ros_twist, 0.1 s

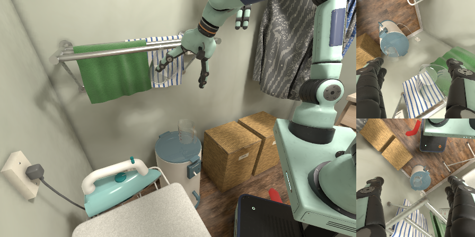R 432 -310 1390, 0 0 -100, 0 100 0, 152, tips 0 -92 177, 15 90 178, -15 90 178. L 620 31 1237, 51 -19 -84, 80 45 39, 152, tips 0 89 177, 15 -90 178, -15 -89 178. Camera 423 613 1425, 30 -79 -53, -94 -33 -4

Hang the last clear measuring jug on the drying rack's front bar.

right_twist: {linear: {x: 0.000, y: 0.000, z: 0.000}, angular: {x: 0.00, y: 0.00, z: 0.00}}
right_gripper: {position: 0.152}
right_thumb: {thumb_x: 0.000, thumb_y: 0.000, thumb_z: 0.000}
right_index: {index_x: 0.000, index_y: 0.000, index_z: 0.000}
right_middle: {middle_x: 0.000, middle_y: 0.000, middle_z: 0.000}
left_twist: {linear: {x: -0.071, y: -0.104, z: -0.231}, angular: {x: -0.19, y: 0.22, z: 0.17}}
left_gripper: {position: 0.152}
left_thumb: {thumb_x: 0.000, thumb_y: 0.009, thumb_z: -0.003}
left_index: {index_x: 0.000, index_y: 0.000, index_z: 0.000}
left_middle: {middle_x: 0.000, middle_y: 0.000, middle_z: 0.000}
